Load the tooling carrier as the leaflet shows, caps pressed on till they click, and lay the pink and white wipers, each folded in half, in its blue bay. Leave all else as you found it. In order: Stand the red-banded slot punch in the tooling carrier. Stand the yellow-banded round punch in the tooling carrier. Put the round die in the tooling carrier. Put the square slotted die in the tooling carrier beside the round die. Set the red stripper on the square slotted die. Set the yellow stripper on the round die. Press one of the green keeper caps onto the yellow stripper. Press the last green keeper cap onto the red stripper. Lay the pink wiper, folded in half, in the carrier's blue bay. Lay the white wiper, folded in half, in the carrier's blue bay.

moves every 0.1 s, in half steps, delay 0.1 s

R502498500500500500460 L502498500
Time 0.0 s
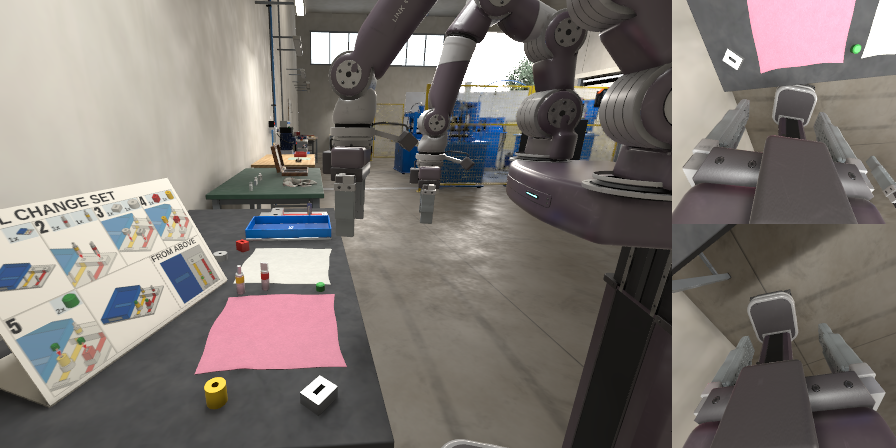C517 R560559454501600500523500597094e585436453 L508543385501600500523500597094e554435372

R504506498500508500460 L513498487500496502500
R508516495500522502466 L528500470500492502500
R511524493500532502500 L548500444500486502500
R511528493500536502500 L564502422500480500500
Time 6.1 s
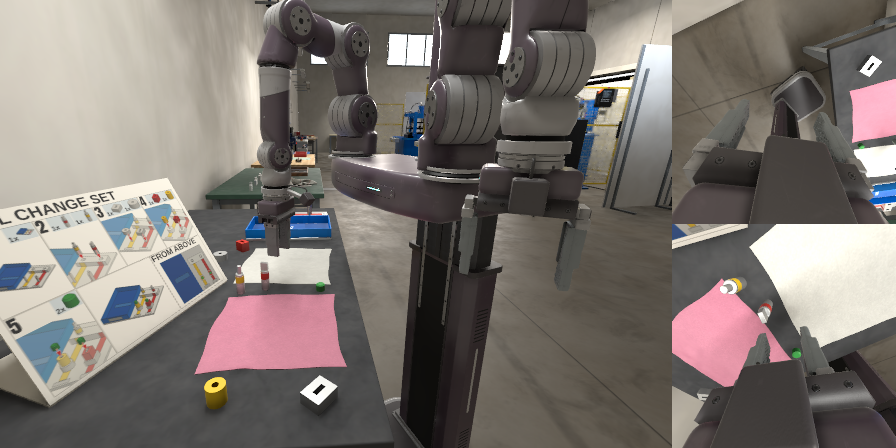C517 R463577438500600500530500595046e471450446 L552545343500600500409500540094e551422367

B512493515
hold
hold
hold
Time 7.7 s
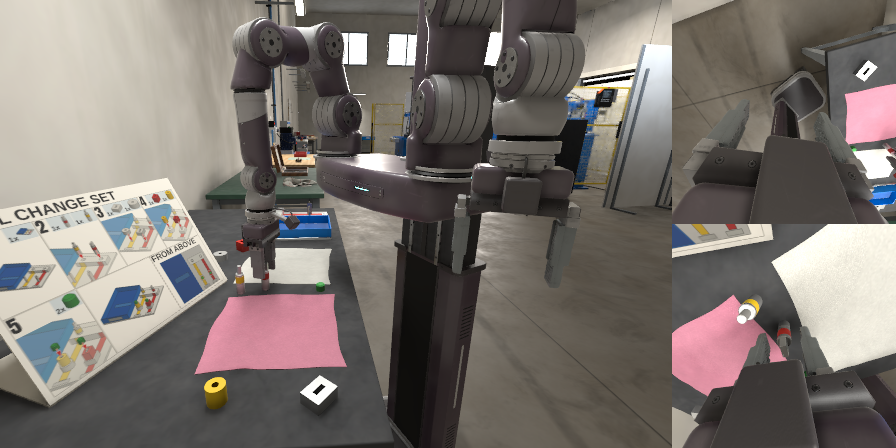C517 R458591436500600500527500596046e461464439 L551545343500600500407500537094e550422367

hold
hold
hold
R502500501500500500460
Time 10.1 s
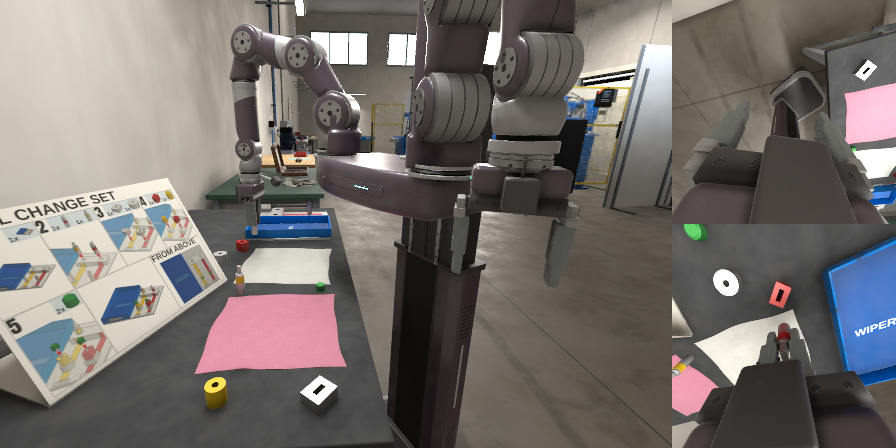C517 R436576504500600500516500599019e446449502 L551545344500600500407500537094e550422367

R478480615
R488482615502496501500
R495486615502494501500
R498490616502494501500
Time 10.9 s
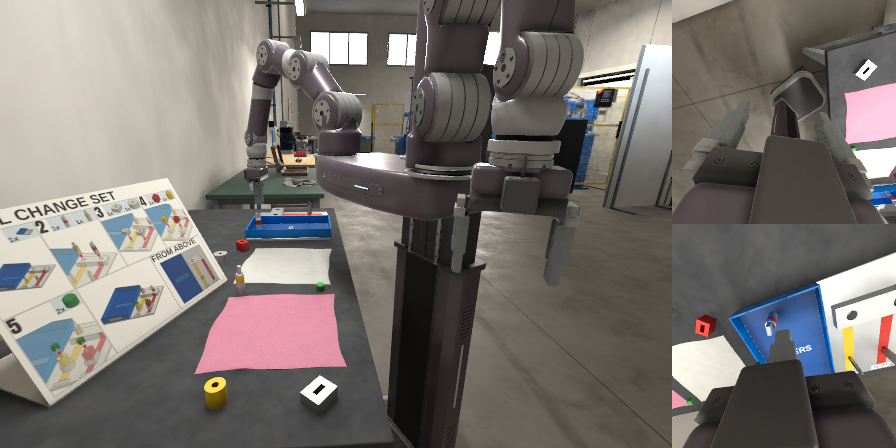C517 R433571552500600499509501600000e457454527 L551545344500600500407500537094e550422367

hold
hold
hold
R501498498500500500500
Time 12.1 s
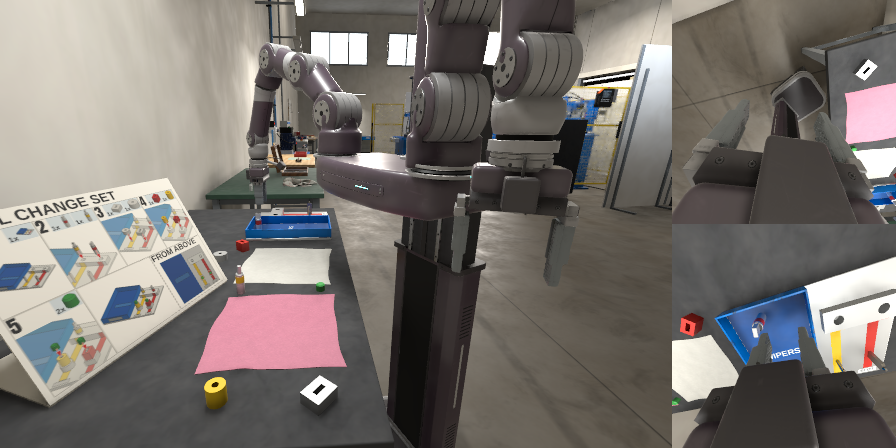C517 R432573547500600500503500600045e455453523 L551545344500600500407500537094e550422367

R497504456500494500500
R499502480
hold
hold
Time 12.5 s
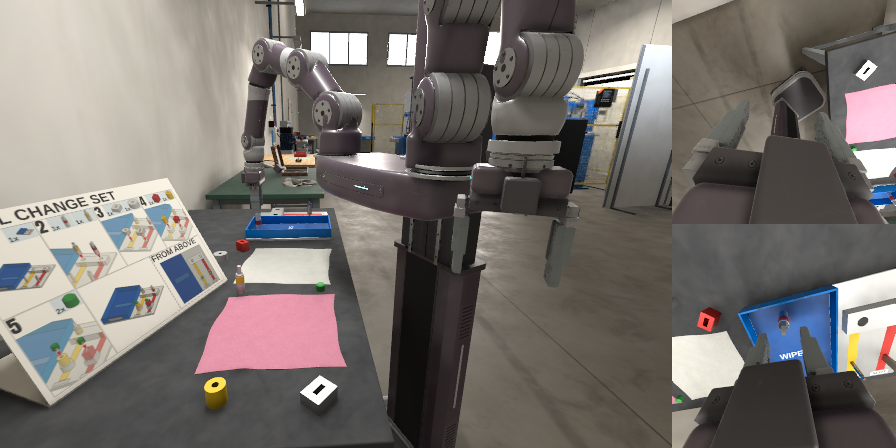C517 R431574540500600501499499600045e453452520 L551545344500600500407500537094e550422367

hold
hold
hold
R501498496
hold
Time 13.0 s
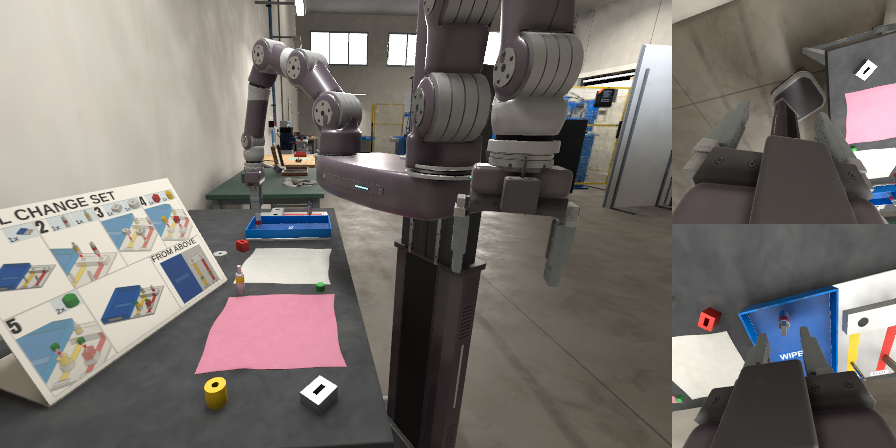C517 R431574540500600500499500600045e453452520 L551545344500600500407500537094e550422367

R501498496
hold
hold
hold
R503522499
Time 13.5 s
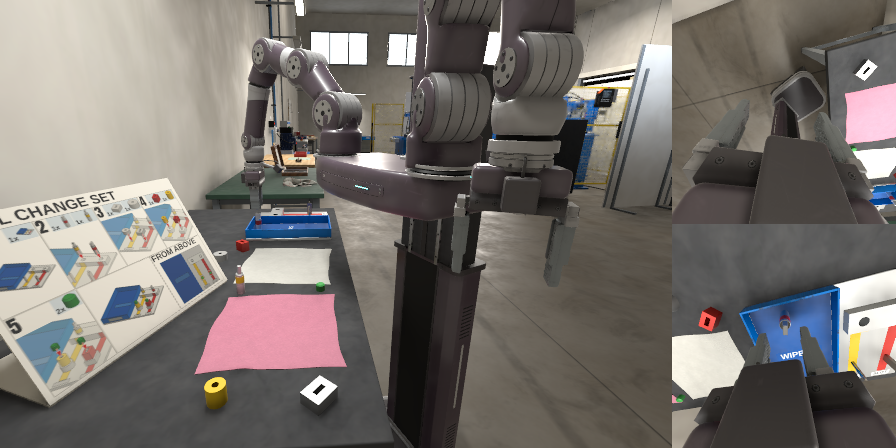C517 R431573539500600500499500600045e453452520 L551545344500600500407500537094e550422367

R504546499
R503558499
R500556500
R500544500
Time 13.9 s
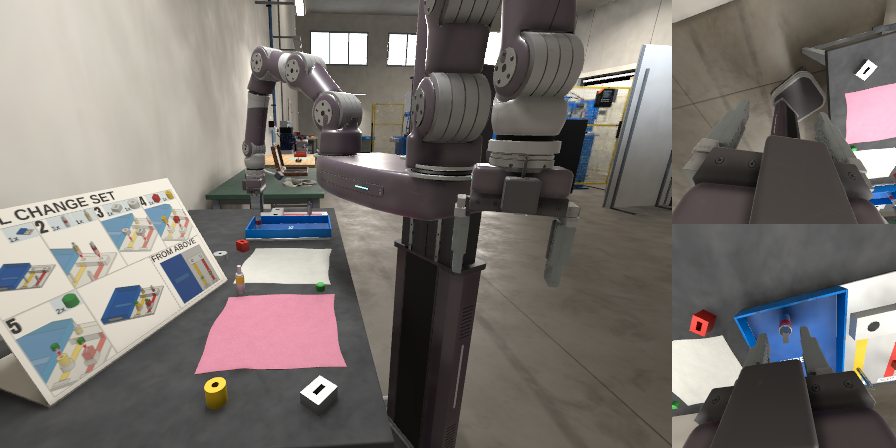C517 R432583539500600500499500600045e450461523 L551545344500600500407500537094e550422367

R503528499
R503512499
hold
hold
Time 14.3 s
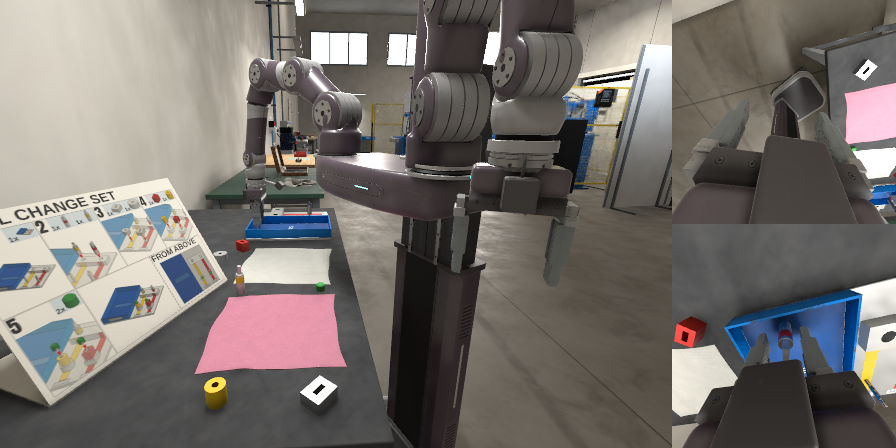C517 R432589539500600500499500600045e449465524 L551545344500600500407500537094e550422367

R501498498499500502460
R501498498500500500460
R500498500500500500473
hold
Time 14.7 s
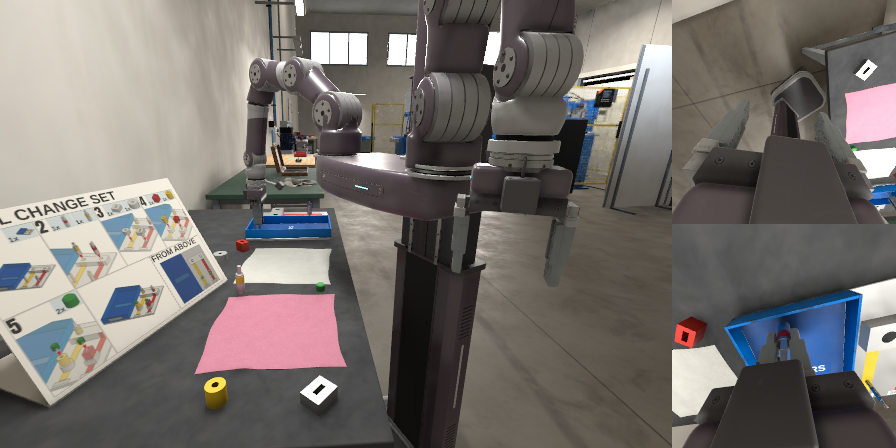C517 R432588539500600500499500600019e449465524 L551545344500600500407500537094e550422367

R501494503
R502480511500498500500
R504460525
R507448556500496500500
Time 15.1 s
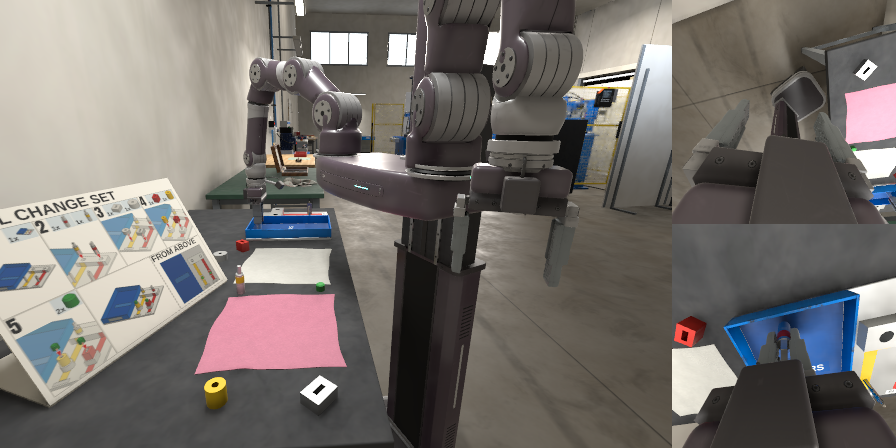C517 R432585542500600500498500600019e451462524 L551545344500600500407500537094e550422367

R512446583500492500500
R515448601500492500500
R515454605500492500500
R513460607503492499500
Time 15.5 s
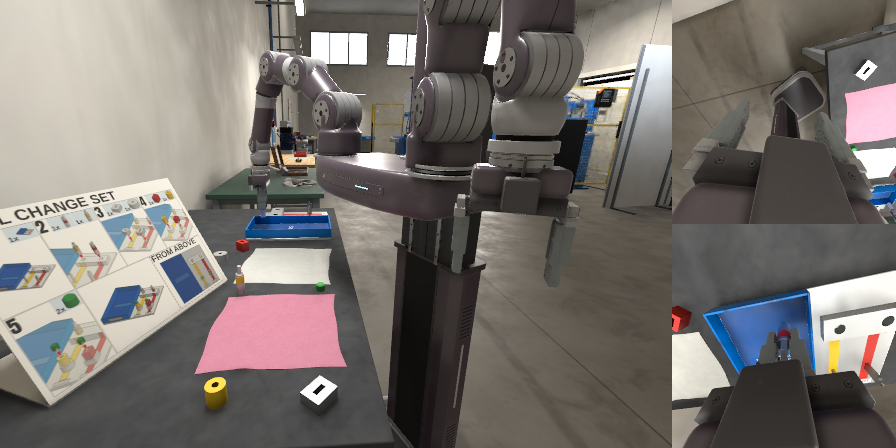C517 R434576558500600499494501600019e459459531 L551545344500600500407500537094e550422367

R512466608503492499500
R514472609502492501500
R514482609502492501500
R513502605502492501500
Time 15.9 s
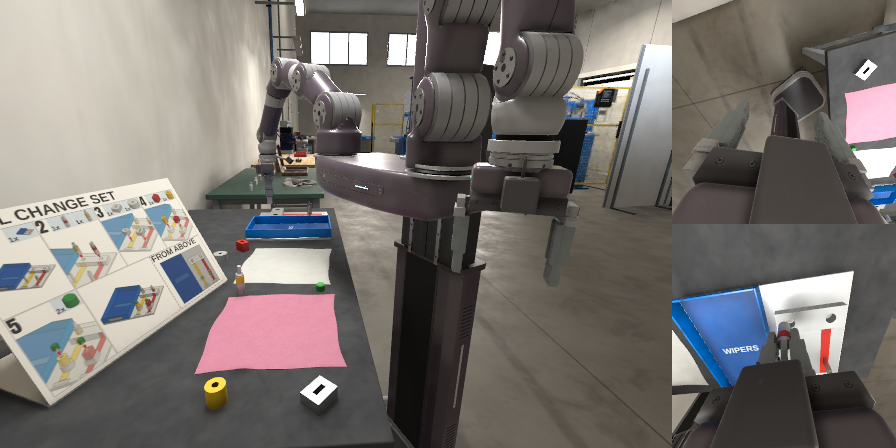C517 R437569581500600499488501599019e464466540 L551545344500600500407500537094e550422367

R510522595502492501500
R506536566502494501500
R502540535
R500530511
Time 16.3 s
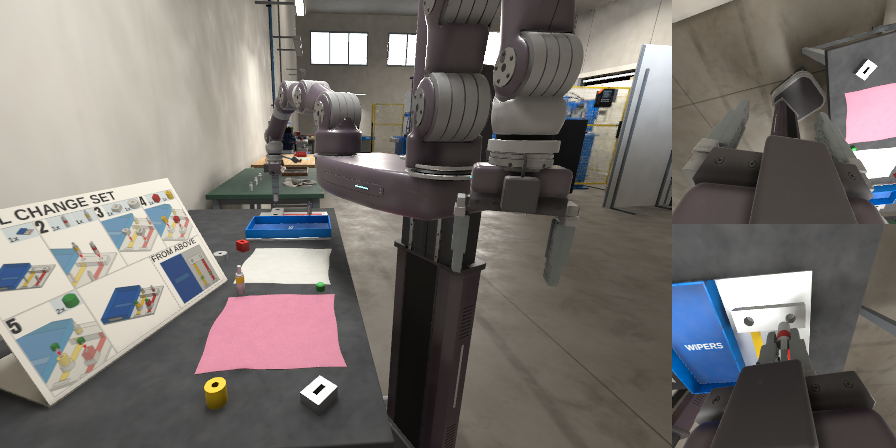C517 R439575599500600499483501599019e466482546 L551545344500600500407500537094e550422367

R500518500502498501500
R499510497
R501508498
R501506498
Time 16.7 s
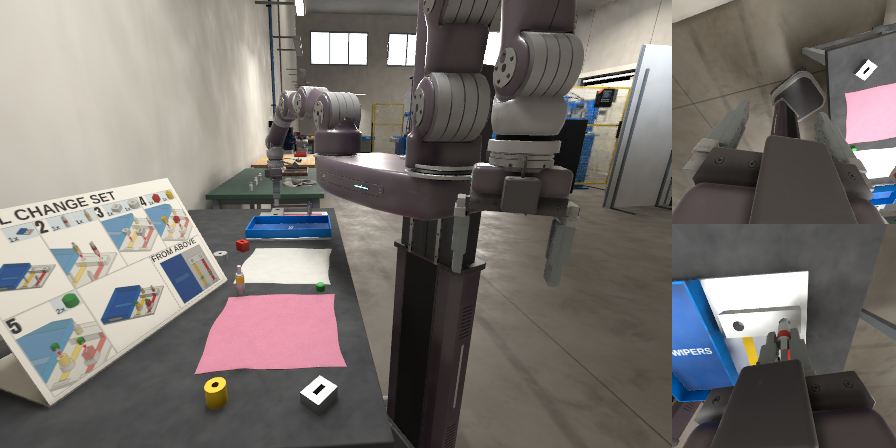C517 R439579599500600499482500598019e466486547 L551545344500600500407500537094e550422367

hold
R499498497
hold
hold
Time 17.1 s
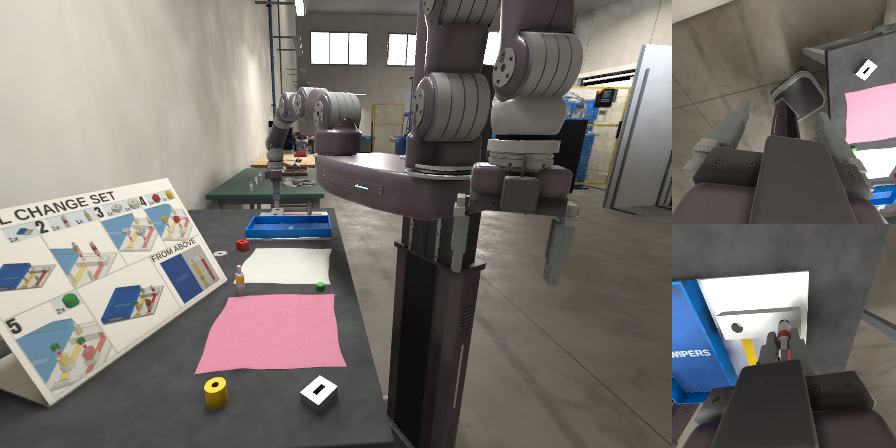C517 R439580599500600499482500598019e466486547 L551545344500600500407500537094e550422367

hold
hold
R504504501
R506508502503500499500
R504510499
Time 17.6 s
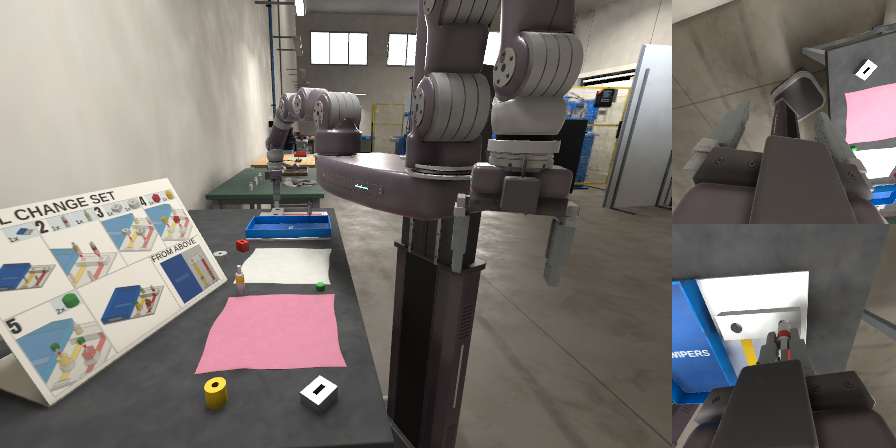C517 R439581600500600500482500598019e466487547 L551545344500600500407500537094e550422367

R501510498
R501512496
R501510496
R501506498
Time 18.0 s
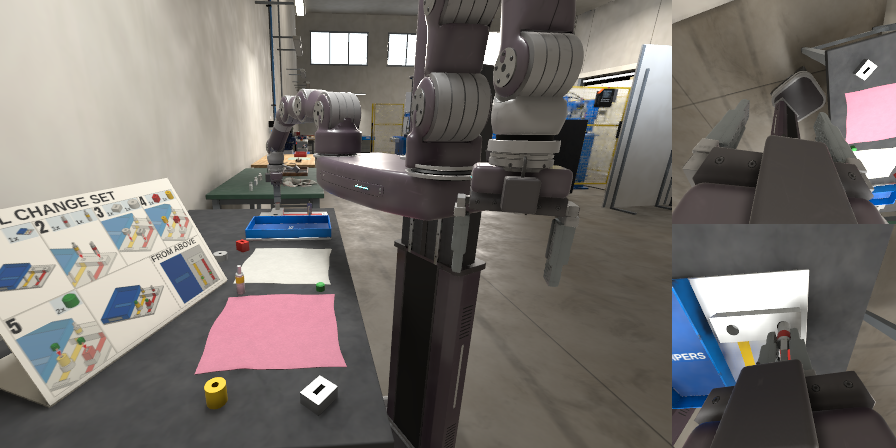C517 R440583600500600501482499598019e466488547 L551545344500600500407500537094e550422367

hold
R501508498
hold
R501506498
R501502496
R502500494
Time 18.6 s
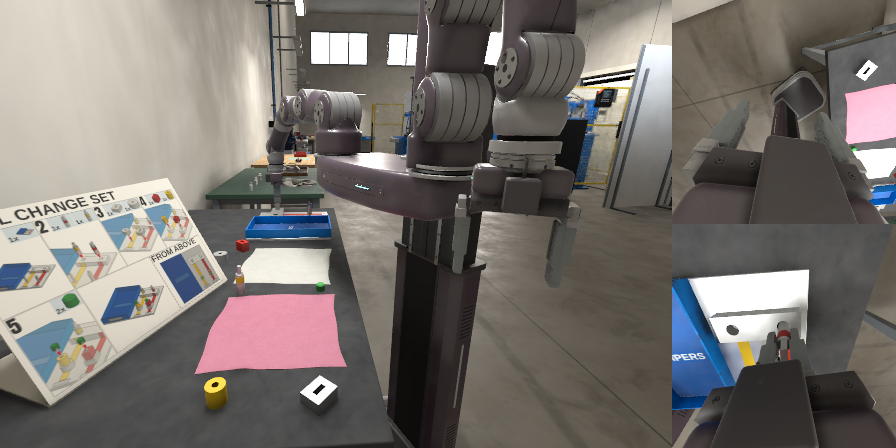C517 R440583600500600501482499598019e466489547 L552545344500600500407500537094e550422367

hold
hold
R502504494
R501506496
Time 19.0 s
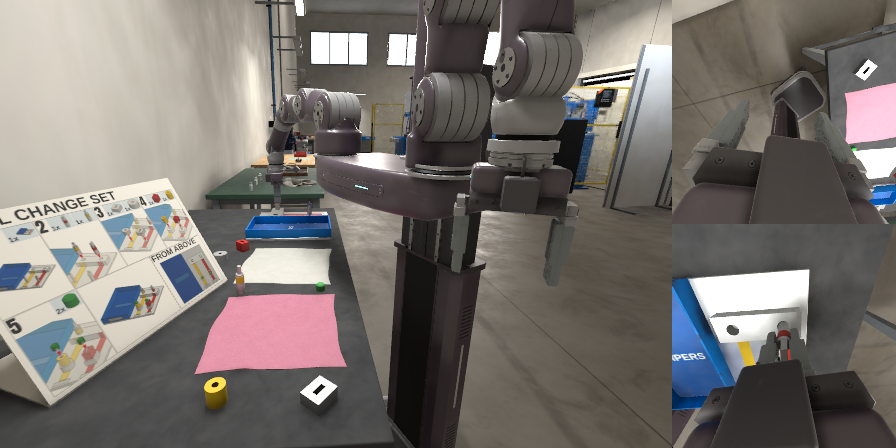C517 R440583599500600501482499598019e466488547 L551545344500600500407500537094e550422367

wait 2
R501496498
hold
R501498498
R501504498
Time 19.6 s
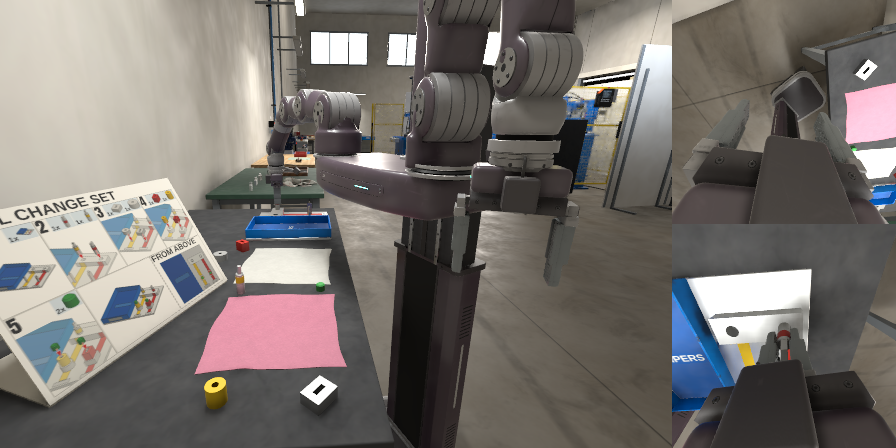C517 R440584599500600500482500598019e466489547 L551545344500600500407500537094e550422367

R501512498
R501514498
R501512498
R501510498
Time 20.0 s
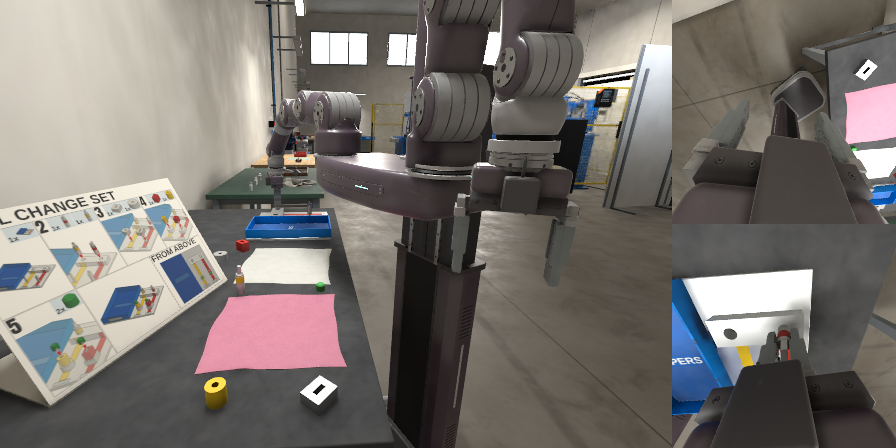C517 R440587599500600500482500598019e466492547 L551545344500600500407500537094e550422367

R501506498
R501502498
hold
hold
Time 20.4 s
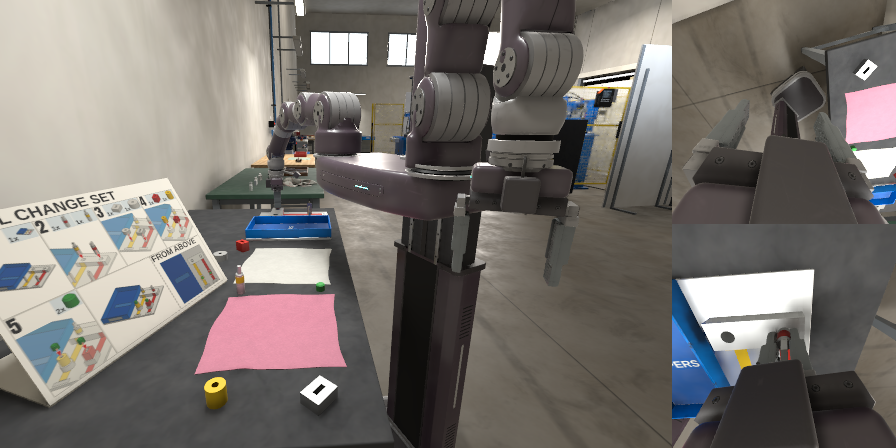C517 R440589600500600500482500598019e466493547 L551545344500600500407500537094e550422367

R501500496500500500526
hold
R501498498
hold
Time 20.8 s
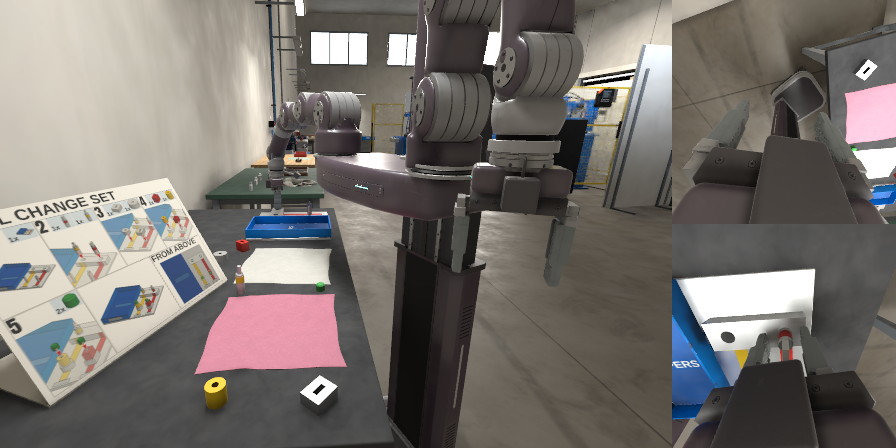C517 R440589599500600500482500598045e466493547 L551545344500600500407500537094e550422367

R501484498
R499458496
R499434478
R501422449500502500500
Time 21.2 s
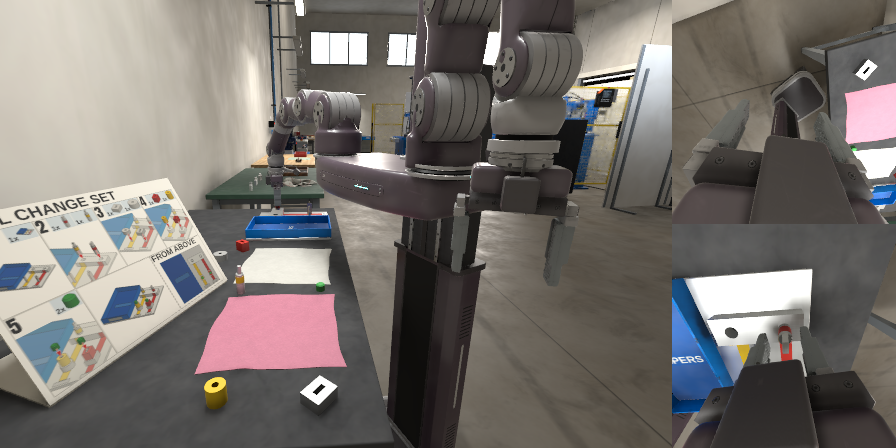C517 R440582598500600501482499598045e466485546 L551545344500600500407500537094e550422367

R501428420
R501448398498502499500
R501470386498502499500
R500486381498504499500
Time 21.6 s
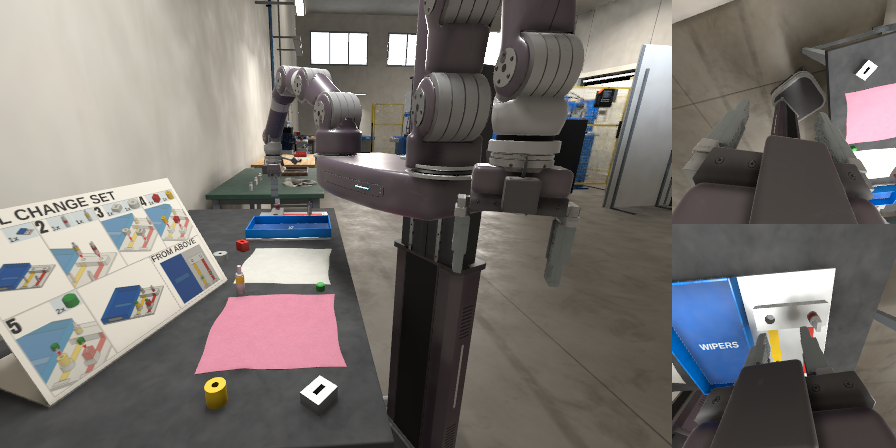C517 R440571579500600501483499599045e465463538 L551545344500600500407500537094e550422367

R500494381
R500500381
R501504379498502499500
R501506379
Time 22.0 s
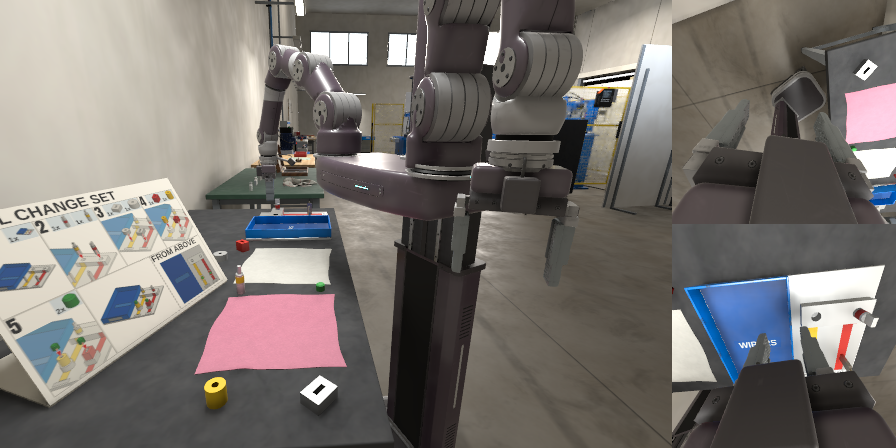C517 R439571552500600501486499599045e461452527 L551545344500600500407500537094e550422367

R502508382498502499500
R502508382498504499500
R500510381e466486452 Le499500502
R500510381
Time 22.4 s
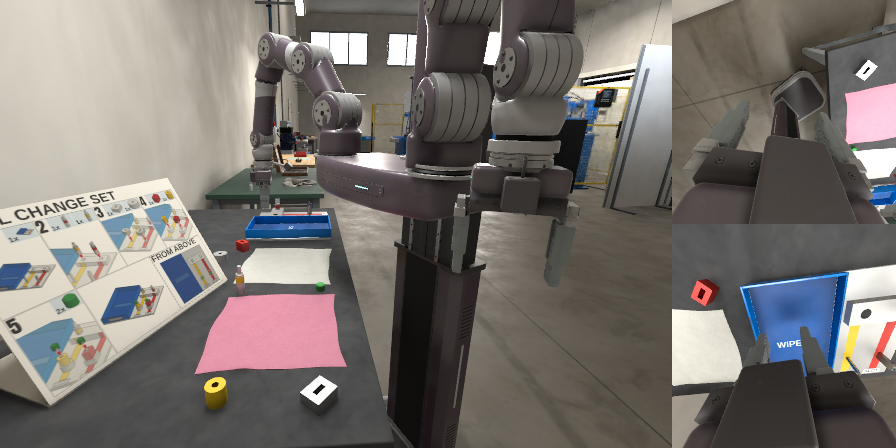C517 R440572531500600501487499599045e456448516 L551545344500600500407500537094e550422367

R502508382498502499500
R502506382
R503504380497502501500
R506504379497502501500e490502411 Le501500498
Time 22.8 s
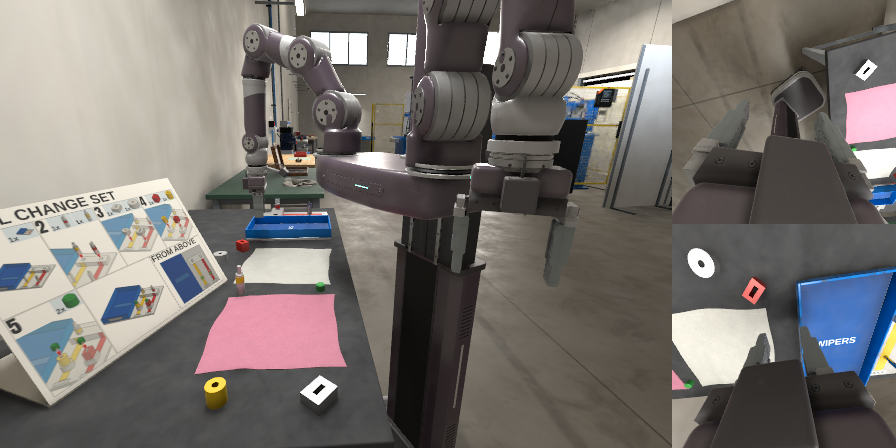C517 R439574507500600500489500599045e450447502 L551545344500600500407500537094e550422367

R507504381500504500500e503504403 Le501500496
R507502379e509504399 Le501500496
R505500381500502500500e511502400 Le501500496
R504500382500502500500
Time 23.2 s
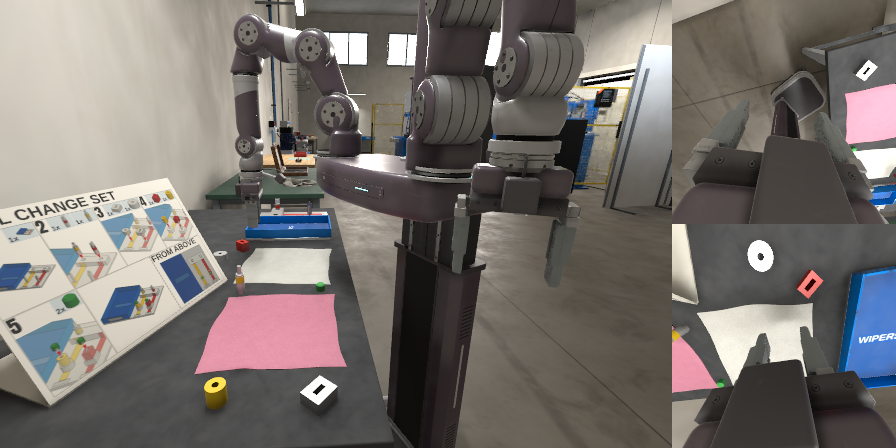C517 R441574482500600500491500600045e450447482 L551545344500600500407500537094e550422366

R504500382
R502500382499502497500
R500500381498502499500
R499502379498502499500
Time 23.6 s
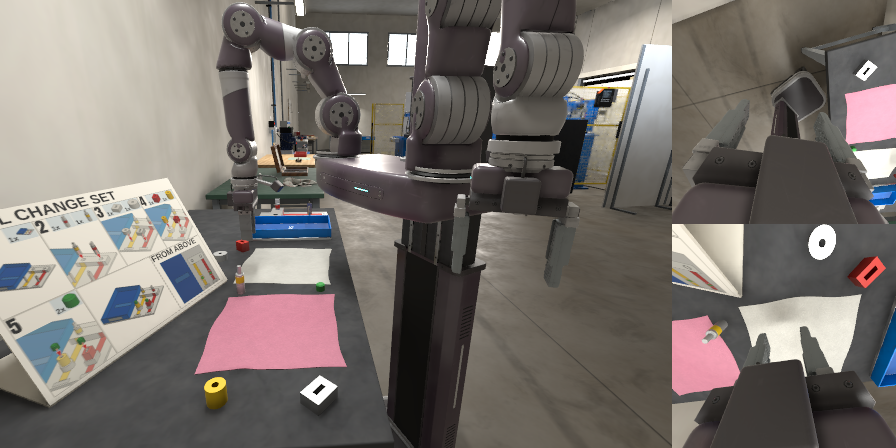C517 R442576459500600501492499600045e448448460 L551545344500600500407500537094e550422366

R500502383498502499500
R500504387496502499500
R500502406
R499500432497502501500
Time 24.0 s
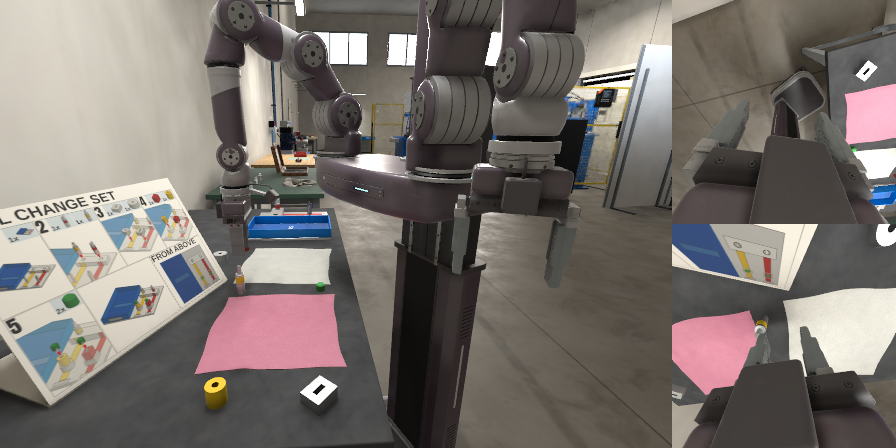C517 R443577437500600501493499600045e449450441 L551545344500600500407500537094e550422366

R498498459
R497498480
hold
hold
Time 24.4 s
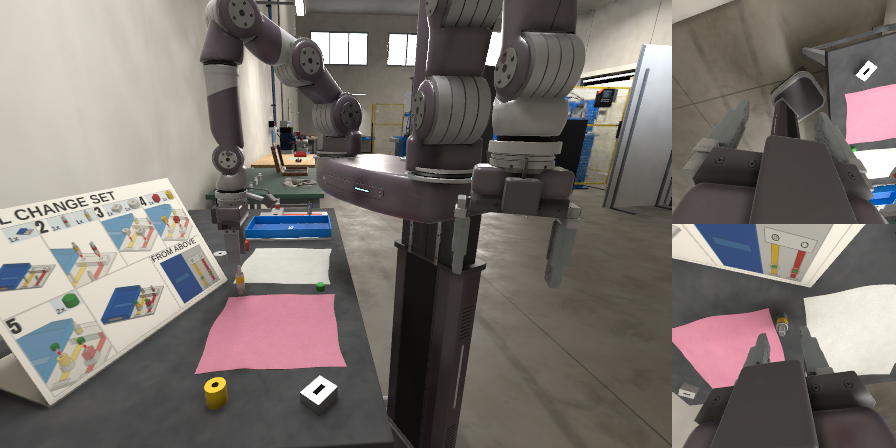C517 R443577431500600500494500600045e450450437 L551545344500600500407500537094e550422366

hold
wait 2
R499498504
hold
R501500504
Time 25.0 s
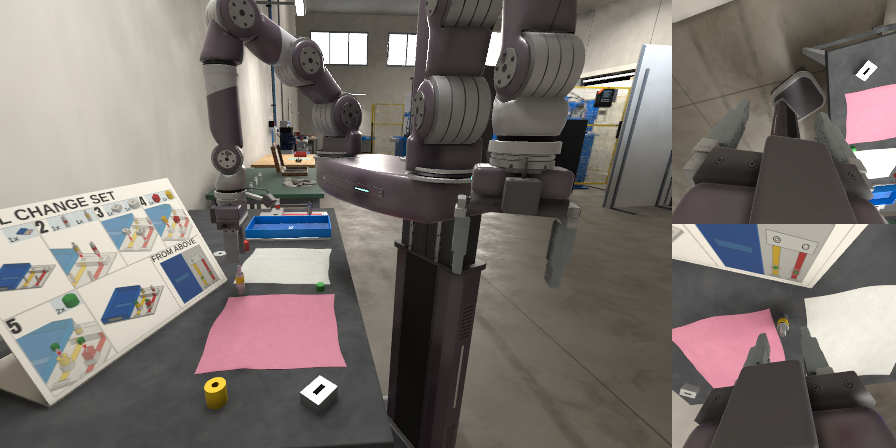C517 R442577432500600500494500600045e450450437 L551545344500600500407500537094e550422366

hold
hold
R507520498
R513542494
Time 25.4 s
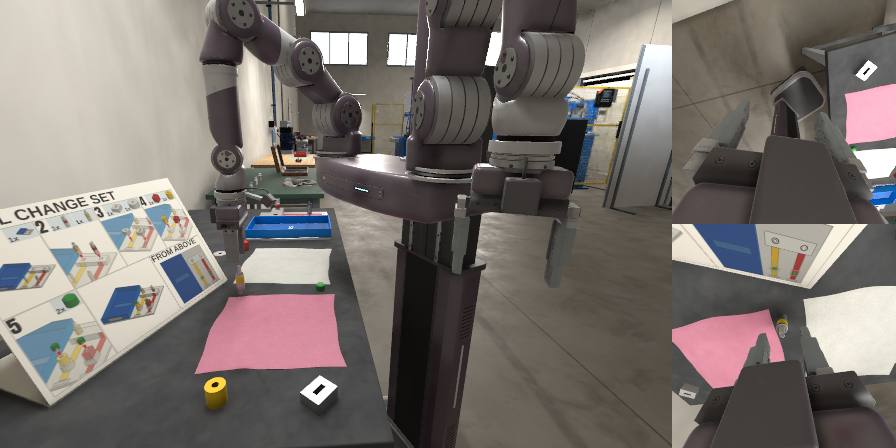C517 R443579432500600501494499600045e449452436 L551545344500600500407500537094e550422366

R510556495
R504556499498500499500
R501544503
R501526503
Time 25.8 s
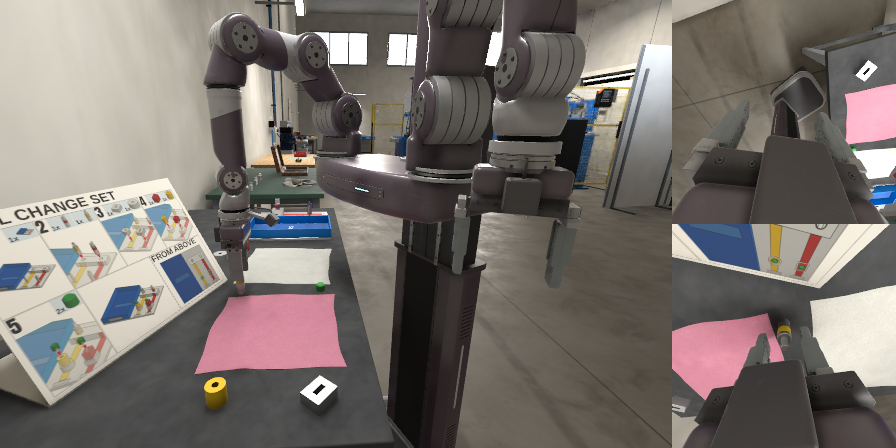C517 R444590431501600500494500600045e451463436 L551545344500600500407500537094e550422366

R501510503
hold
hold
hold
R499500502500500500460
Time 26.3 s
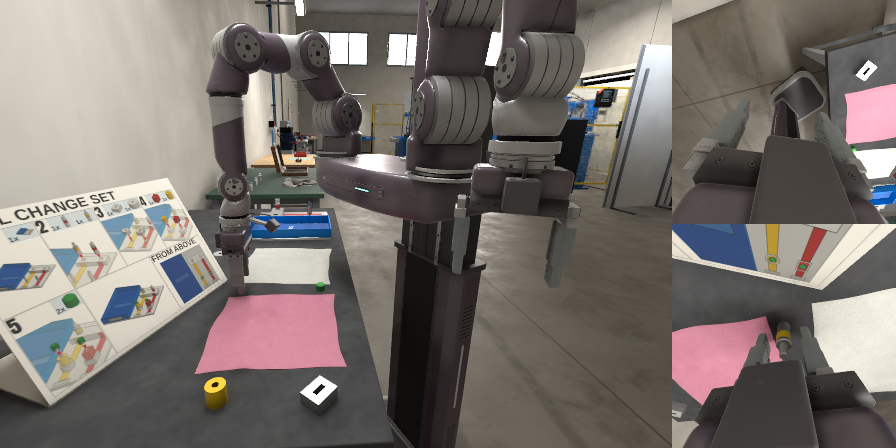C517 R444592431500600500494500600045e451465437 L551545344500600500407500537094e550422366

R499500502500500500460
R501500503500500500460
hold
R500492511
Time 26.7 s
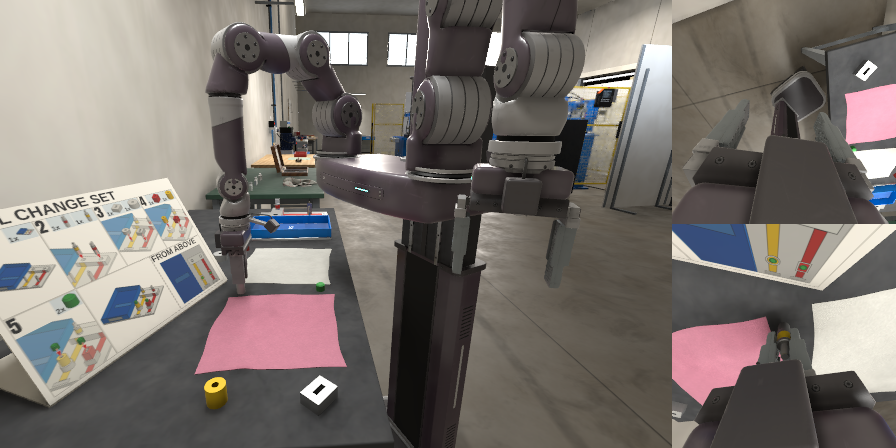C517 R444592431500600500494500600019e451465437 L551545344500600500407500537094e550422366

R499478525
R496472552
R495474585
R495480609
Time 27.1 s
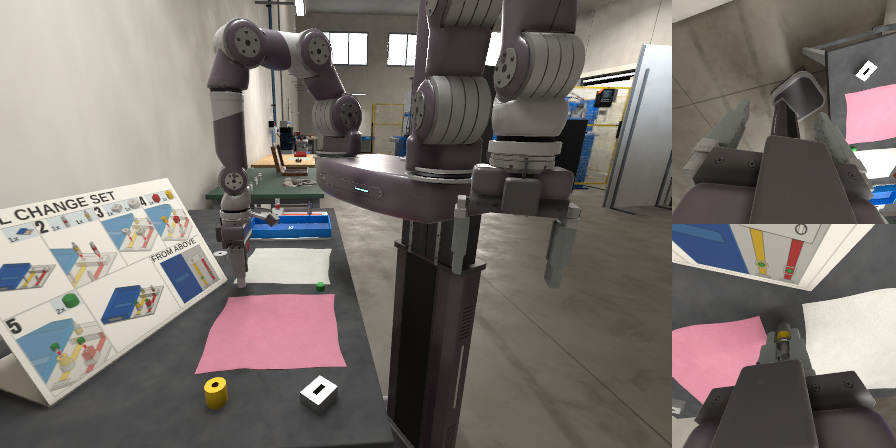C517 R443588438501600500494500600019e452460446 L551545343500600500407500537094e550422366

R496484618
R496486618
R497486616
R497482614
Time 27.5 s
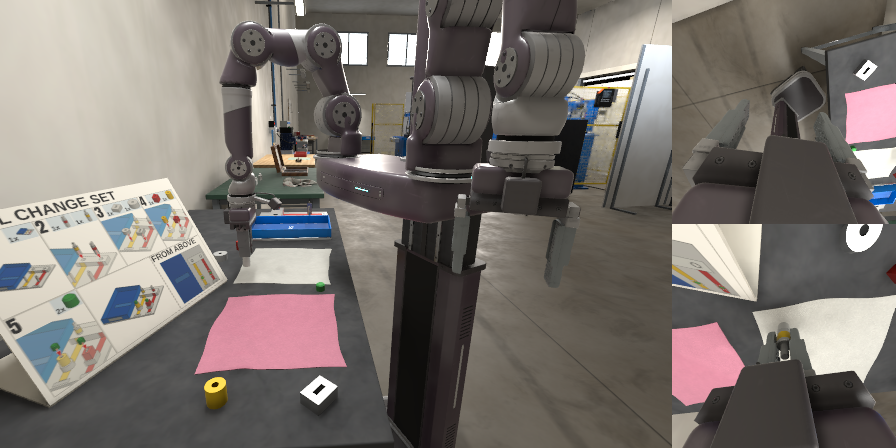C517 R442584461500600500494500600019e452457466 L551545344500600500407500537094e550422366

R498478612e505482591 Le501500498
R496474611500500500500e527482591
R494466611e538478584
R498464612e534476576
